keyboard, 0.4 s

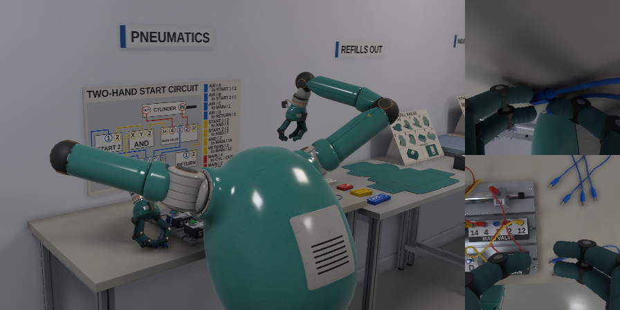R 220 387 1851, -19 96 22, 78 0 63, 22, tips 0 -20 130, 12 19 131, -12 18 130. L -214 631 1417, 38 75 -54, 75 9 66, 13, tips 0 15 130, 12 -17 130, -12 -13 131. Base. Camera 1489, 0 24 97, 100 -2 0

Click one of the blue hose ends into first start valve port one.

L> x8 thumb 0 -4 0 index 0 -4 0 middle 0 6 0
